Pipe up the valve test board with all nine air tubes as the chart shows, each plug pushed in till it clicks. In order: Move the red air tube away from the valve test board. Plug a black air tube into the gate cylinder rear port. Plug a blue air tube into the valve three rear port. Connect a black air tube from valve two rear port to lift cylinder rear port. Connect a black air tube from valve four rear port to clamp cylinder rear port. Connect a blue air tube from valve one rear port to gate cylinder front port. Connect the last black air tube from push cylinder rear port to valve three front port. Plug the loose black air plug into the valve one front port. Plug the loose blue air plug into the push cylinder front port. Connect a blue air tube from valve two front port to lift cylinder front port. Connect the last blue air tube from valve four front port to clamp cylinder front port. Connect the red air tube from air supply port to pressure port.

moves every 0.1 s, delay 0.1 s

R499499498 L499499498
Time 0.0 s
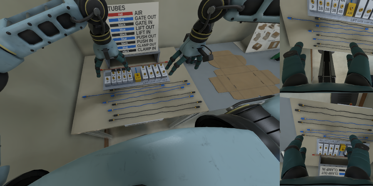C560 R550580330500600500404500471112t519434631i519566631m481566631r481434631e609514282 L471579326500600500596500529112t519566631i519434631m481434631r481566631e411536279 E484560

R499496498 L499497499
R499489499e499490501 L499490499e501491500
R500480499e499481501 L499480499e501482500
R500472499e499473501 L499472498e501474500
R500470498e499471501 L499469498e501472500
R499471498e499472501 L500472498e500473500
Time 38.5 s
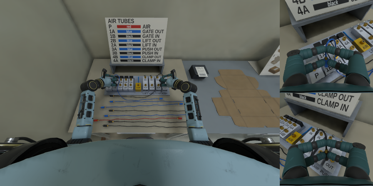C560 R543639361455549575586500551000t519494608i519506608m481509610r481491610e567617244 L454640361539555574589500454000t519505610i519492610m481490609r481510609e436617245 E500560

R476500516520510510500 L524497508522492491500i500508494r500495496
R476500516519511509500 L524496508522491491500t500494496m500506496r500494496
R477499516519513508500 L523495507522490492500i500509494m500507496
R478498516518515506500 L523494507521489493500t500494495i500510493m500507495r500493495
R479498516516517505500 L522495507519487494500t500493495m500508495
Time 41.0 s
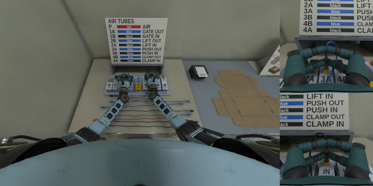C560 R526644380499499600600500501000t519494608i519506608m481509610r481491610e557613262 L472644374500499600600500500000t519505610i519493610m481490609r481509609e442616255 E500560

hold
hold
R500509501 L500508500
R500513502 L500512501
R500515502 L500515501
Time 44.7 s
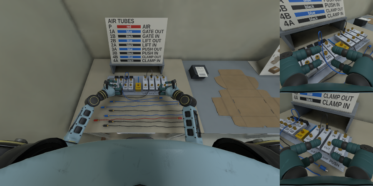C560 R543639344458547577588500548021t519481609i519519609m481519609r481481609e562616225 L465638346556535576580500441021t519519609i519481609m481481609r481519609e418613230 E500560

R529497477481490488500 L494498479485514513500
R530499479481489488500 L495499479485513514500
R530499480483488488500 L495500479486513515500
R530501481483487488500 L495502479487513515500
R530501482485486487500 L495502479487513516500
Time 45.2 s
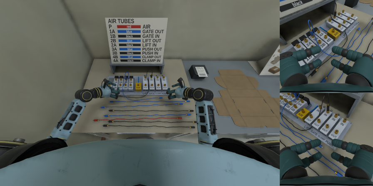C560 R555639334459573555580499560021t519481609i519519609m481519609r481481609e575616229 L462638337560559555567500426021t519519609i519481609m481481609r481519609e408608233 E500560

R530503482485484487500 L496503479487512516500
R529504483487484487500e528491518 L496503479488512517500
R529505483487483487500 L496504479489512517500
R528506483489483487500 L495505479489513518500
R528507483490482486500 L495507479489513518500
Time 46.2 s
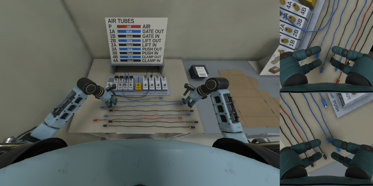C560 R578644319477597511542499591021t519481609i519519609m481519609r481481609e598607238 L458644319533594513536501407021t519519609i519481609m481481609r481519609e399601247 E500560

R522516481496480488500 L494515480495515517500
R521519481497479488500 L494519481496516517500
R520523481498479488500 L493524481497517516500
R516526482498481490500 L494527484498515514500
R512527486499485492500 L495529488499512511500
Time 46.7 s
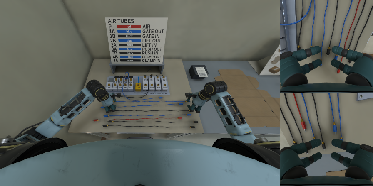C560 R588652312493600502513499599021t519481609i519519609m481519609r481481609e605601235 L455651311510599502514501401021t519519609i519481609m481481609r481519609e400601252 E500560

R506521490499490495500 L497523493499508507500
hold
R501504498500498499500 L499505498
hold
hold
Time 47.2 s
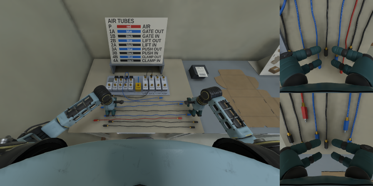C560 R591659308500600500498500600021t519481609i519519609m481519609r481481609e607600233 L454660308500600500502500400021t519519609i519481609m481481609r481519609e401602252 E500560

hold
R497512499500500498500t500502500i500499500m500498500r500502500 L501512499500502502500t500498500i500502500m500502500r500498500
R496524499500501496500t500503498i500496498m500496498r500504498 L501524500500504504500t500497499i500504498m500504498r500496498
R496530499t500503500i500497500m500497500r500503500 L501529500t500497500i500503500m500503500r500496500
R498527499t500503498i500496498m500496498r500504498 L501526500t500497499i500505498m500505498r500496498
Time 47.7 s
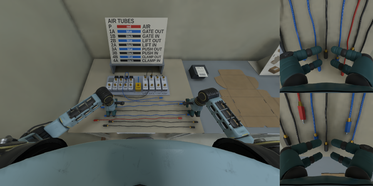C560 R591664308503600499499501600017t519484608i519517608m481516608r481484608e606601234 L454664308497600500500500400017t519517608i519484608m481483608r481517608e402603253 E500560

R499519499501500499500t500500501i500500501m500500501r500499501 L500518499501501501500t500499501i500501501m500501501r500499501
R499512499t500502499i500496498m500496498r500503499 L500512498t500498499i500503499m500503499r500497499
Rt500500501i500500501m500500501r500500501 Lt500500501i500499501m500499501r500500501
R499502499r500500501 L500503499m500499501r500501501
hold
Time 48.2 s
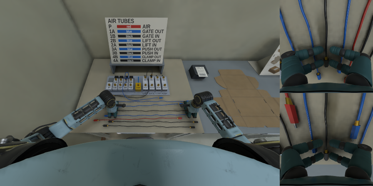C560 R590671308504600500499500600012t519485608i519514608m481514608r481486608e603603234 L454671308496600500499500400012t519514609i519486608m481486608r481514608e405604253 E500560

hold
hold
Rt500505500i500495500m500495500r500505500 Lt500495499i500505500m500505500r500495500
Lt500495500
Rt500505500i500495500m500495500 Lt500495500i500505500m500505500
Rt500505500i500495500m500495500r500505500 Lt500495500i500505500m500505500r500495500
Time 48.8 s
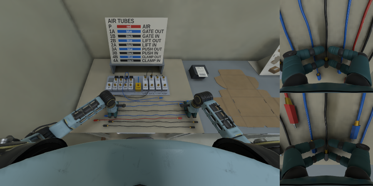C560 R590671308504600500499500600005t519489609i519511609m481511609r481489609e603603234 L454671308496600500499500400005t519511609i519489609m481489609r481511609e405604252 E500560

Rt500505500i500495500m500501500r500499500 Lt500495500i500505500m500499500r500501500
Rt500505500i500495500m500501500r500499500 Lt500496500i500505500m500499500r500501500
Rt500501499i500498499m500496498r500504498 Lt500495500i500505500
Rt500502498i500496497m500493497r500507497 Lt500494500i500506500
Lt500494499i500506499
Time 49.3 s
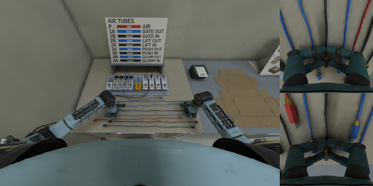C560 R590671308504600500499500600000t519494609i519507610m481510609r481490609e603603234 L454671308496600500499500400000t519506611i519493611m481489609r481512609e405604252 E500560

Rt500503498i500496497m500494497 Lt500496496i500506495m500505497r500495498
Ri500495497m500493496r500507496 Lt500495495i500508494m500506497r500494497
Rt500503497i500495496m500492495
Rt500504497i500494496r500508495
Ri500494495m500491494r500509494 Lt500494495i500508494m500505497r500495497
Rt500504497i500493495 Lm500506497
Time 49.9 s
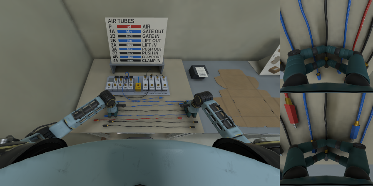C560 R590671308504600500499500600000t519494609i519506609m481509610r481490610e603603234 L454671308496600500499500400000t519505611i519493611m481490609r481510609e405604253 E500560

Rt500505496i500493494m500490493r500510493 Li500509493m500506496r500494496
Ri500492494 Lt500493495i500510493m500507496r500493496
Ri500491493m500489492r500511492 L499500500t500493494i500510492m500508495r500493495
Rt500506495 Li500511492r500492495
Ri500490492m500488491r500512491 Lt500492493i500512491m500509494r500491494
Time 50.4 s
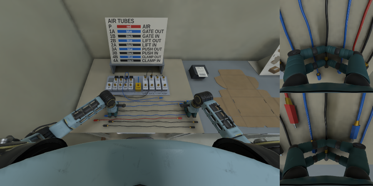C560 R590671308504600500499500600000t519494609i519506609m481509609r481490609e603603234 L454671308496600500499500400000t519505611i519493611m481491609r481510609e405604252 E500560

Rt500507495 Li500512490
Rt500507494i500489491m500487490r500513490 Lt500491493i500513490m500510493r500490493
Li500513489
Rt500508494i500488490m500486489r500514489 Lt500491492i500514489m500511492r500489492
R500499499t500508493m500485488 L500499499t500490492i500514488
R500495499i500487489r500515488 L500495499i500515488m500512491r500488491
R500488499m500485487r500515487 L500488499500499499500t500490491i500515487m500513490
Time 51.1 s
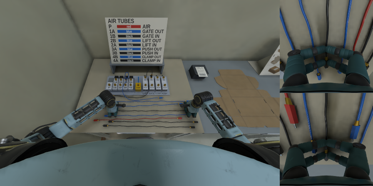C560 R590671308504600500499500600000t519494609i519506608m481509609r481491609e603603234 L454671308496600500499500400000t519505610i519493611m481491609r481510609e405604253 E500560

R499476500500503503500t500509492i500487488m500484486 L499477500500497498500i500516486r500487490
R497466501500507506500i500486488r500516486 L499465501500494495500t500489490m500514489r500487489
R494456504501513509500i500486487m500483485r500517485 L500452505500491492500i500517485r500486489
R490451506501517511500t500510492i500485487 L500443509501487488500i500517484m500515488r500486488
R486451509502519513500t500510491i500485486m500482484r500518484 L500441513501485485500t500488490i500518484r500485488
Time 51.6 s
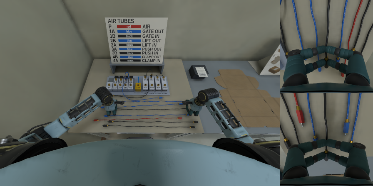C560 R589661308499600500505500600000t519494608i519506608m481509609r481491609e605601233 L454661309500600500504500400000t519505610i519493611m481491609r481510609e402602252 E500560

R482454511502519514500i500484485 L500444515502484483500t500488489i500518483m500515487r500485487
R480459513503519514500t500511490 L501450518503485482500i500519482m500516486r500484486
R478462514504519514500 L501455519504485482500t500487489
R476465516505520514500m500482483 L502460520505485482500t500487488i500519481m500517485r500483485
R474468518506519514500 L502464521506485482500i500520481
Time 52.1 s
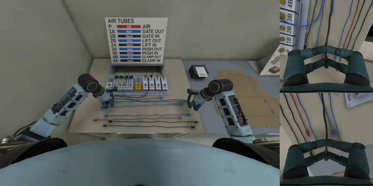C560 R582642314481598507532499595000t519494608i519506608m481508609r481491609e602604235 L455638315523597506526500403000t519505610i519493611m481491609r481509609e398599251 E500560

R472471520507519514500 L502468522507486482500
R470474521508518514500 L502471522508486481500
R469476522509517514500 L502474523509486482500
R467478524510516515500 L502477523510486482500
R465480526512515515500 L502480524511487482500
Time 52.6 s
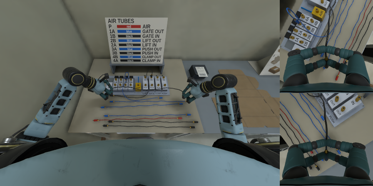C560 R570630322466591524557500582000t519494608i519506608m481509610r481491610e594609239 L457624325544587522545500411000t519505610i519493611m481491609r481509609e398600248 E500560

R463483527513515515500 L502483524511487482500
R462486528515514515500 L503487524512488483500
R461488530516512515500 L503490524513487484500
R459491531517511515500 L503493524513487484500
R459494532518509514500 L503494524514487484500
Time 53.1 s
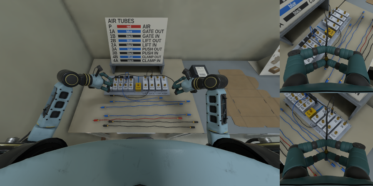C560 R555623335455576547573500569000t519494608i519506608m481509610r481491610e581614240 L458617336558569544561500420000t519504610i519493611m481491609r481509609e403605243 E500560

R459497531518508514500 L503498524514487485500
R459500531519507514500e460506494 L503500524515487486500
R460502531520507514500 L503503524516486487500
R460505532520507514500 L504506524516486487500
R461508531521507513500 L504509523516485488500
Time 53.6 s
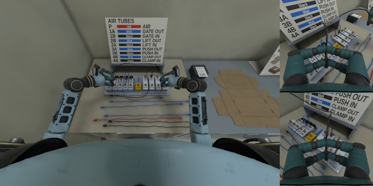C560 R537621349448551569580501560000t519494608i519506608m481509610r481491610e566617239 L459616347560545566574500433000t519504609i519493611m481491609r481509609e413611238 E500560

R462510531521507513500 L505512523515484489500
R464513530520509512500 L505515522515482491500
R466515529519511511500 L505517522514481492500
R470518528517515509500 L505520520513480494500
R474520526515518507500 L505522520512479495500
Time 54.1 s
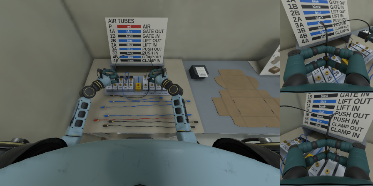C560 R521624363450520584586500551000t519494608i519506608m481509610r481491610e556617241 L460620358547520586588500452000t519504609i519493611m481491609r481509609e426615235 E500560

R480523523511521504500 L506525519511479497500
R488526520507523502500 L506527519509478498500
R494527519505524500500 L506530520507477499500
R496525518503524500500 L506531520506477499500
R497522517502520499500 L505530519504481500500
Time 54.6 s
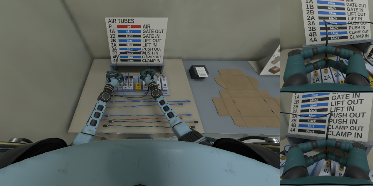C560 R513633374476502597597501524000t519494608i519506608m481509610r481491609e558616253 L461630367520504598598500480000t519504609i519493611m481491609r481509609e435617239 E500560

R497518514501516499500 L504525517503486500500
R499512508 L503516511501492500500
hold
Rt500510491
hold
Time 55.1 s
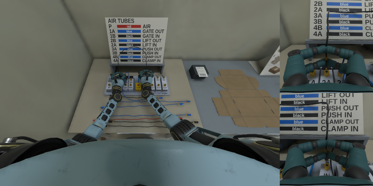C560 R512639380496500600600500504000t519494608i519506608m481509610r481491609e550612262 L462640374500500600600500500000t519504609i519493611m481491609r481509609e441617248 E500560

L501499499
R500500500
R500500500
hold
L501499499
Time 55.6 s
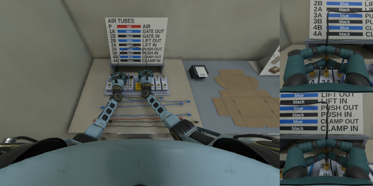C560 R512640380496500600600500504000t519494608i519506608m481509610r481491610e550612262 L462640374500500600600500500000t519504609i519493611m481491609r481509609e441617248 E500560

hold
hold
Rr500518483
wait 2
R501504498 L500503498
R501508497 L499506497
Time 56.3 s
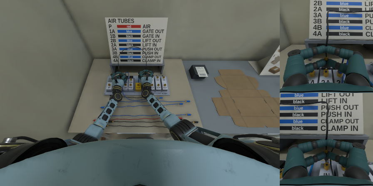C560 R512640380496500600600500504000t519494608i519506608m481509610r481491610e550612262 L462640374500500600600500500000t519504609i519493611m481491609r481509609e441617249 E500560

R502510497 L499509497
R501509498 L499508498
R501508498 L500508499
R500508499 L500507499
hold
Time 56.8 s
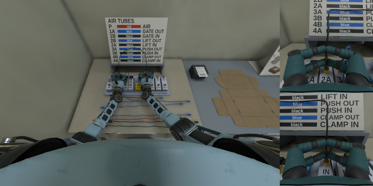C560 R513643379496500600600500504000t519494608i519506608m481509610r481491610e550611264 L462643374500500600600500500000t519504609i519493611m481491609r481509609e440616250 E500560

hold
L500503499
hold
R501503499
L500503499
R500506500 L500506499
R500510500 L500510500
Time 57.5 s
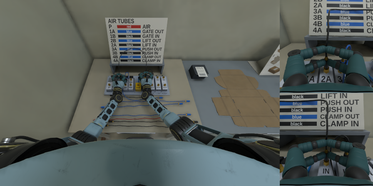C560 R513644380496500600600500504000t519494608i519506608m481509610r481491610e549611266 L461644374500500600600500500000t519504609i519493611m481491609r481509609e439616252 E500560

R500513501 L500513501
R501515501 L500515501
R501514502 L500514501
L500511500
R500512500 Lm500517484
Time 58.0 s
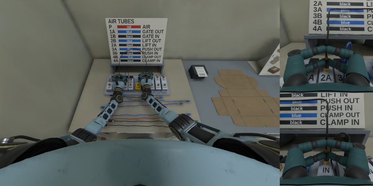C560 R512646381496499600600500504000t519494608i519506608m481509610r481491610e548609270 L461646376500499600600500500000t519504609i519493611m481491609r481509609e439616255 E500560

hold
hold
R500506500t500509492i500487488m500483485r500516485 L500505500t500490491i500518483m500515486r500485486
R500501500t500500497i500496494m500493492r500507492 L500500500t500499496i500507491m500506493r500494493
R500500500t500491500i500508500m500505498r500495498 L500499500t500510499i500493497m500495498r500505498
R501499498t500489501i500513501m500510499r500491499 L500499498t500511500i500488498m500491500r500509500
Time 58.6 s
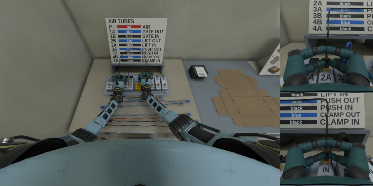C560 R512646381496500600600500504000t519494608i519506608m481509610r481491610e549610269 L461646375500500600600500500000t519505609i519493611m481491609r481510609e439616254 E500560

R501497486500499500500t500490502m500510500r500490500 L500497486500501500500t500512501i500488500m500490501r500510501
R503494472499496500500r500493501 L500493472499503500500t500507501r500507501
R506492460497490500500m500503501r500497501e529518453 L501489460495508501500m500497501r500502501
R511490455495484500500e539515448 L501486457492514501500
R516491456493479499500m500499500 L501485460490519502500
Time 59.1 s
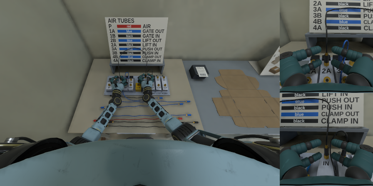C560 R513645373492503600600500508020t519482609i519518609m481519609r481481609e553614256 L462644367503503600600500497021t519518609i519482609m481481609r481519609e438617242 E500560

R519492459491477498500m500499500r500501500 L502487466489521502500
R524491461490477497500 L501490470489522503500
R530491459488479495500 L501492471488521504500
R537492458485482493500 L500493471487520505500
R542495458482485490500 L499495470485519506500
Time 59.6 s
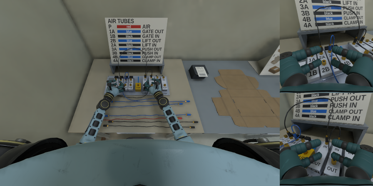C560 R520642356463517591593501538021t519482609i519519609m481518609r481482609e557617233 L462640353531519593595500469022t519519609i519481609m481481609r481518609e434616227 E500560

R544496460480488489500 L500496470484518508500
R544495463480490489500 L500497470484517509500
R542494465480490488500 L500498469484516510500
R540494466480490487500 L498499468484515511500
R539494467480490486500 L498499468483515512500
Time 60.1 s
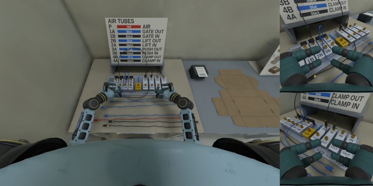C560 R537640340452545575584500554021t519482609i519519609m481518609r481482609e561616222 L463639340549542576584501446022t519519609i519481609m481481609r481518609e429614222 E500560

R538495468481490486500 L498500468483514513500
R537497469482489486500e535496506 L497500469484514513500
R536498470482488486500 L497501469485514514500
R536499470483488485500 L497502469485514515500
R535499471484487484500 L497503469486515515500
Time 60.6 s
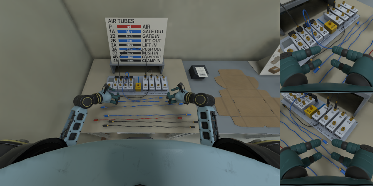C560 R553639326454572553575500566021t519482609i519519609m481518609r481482609e575614223 L462639326552566554571501430022t519519609i519481609m481481609r481518609e419612222 E500560

R534501471485486484500 L496504469487515516500
R534502471485485484500 L495505469487515516500
R533503471486485484500 L496506469488515516500
R532505471488484484500 L496506470489515516500
R531507471489483484500 L496508471490516517500
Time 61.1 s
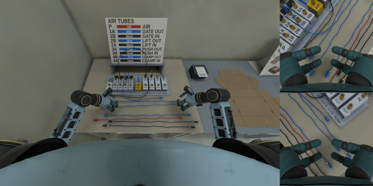C560 R567640314465589528560499580021t519482609i519519609m481518609r481482609e590610225 L461641313544585530555501417022t519519609i519481609m481481609r481518609e411609226 E500560

R531509471490482484500 L495508471491516517500
R530511470491481485500 L495510471492517517500
R529513470493481485500 L495512472493517517500
R528516470494480485500 L495514472494518517500
R528519470495480486500 L495516472494518517500
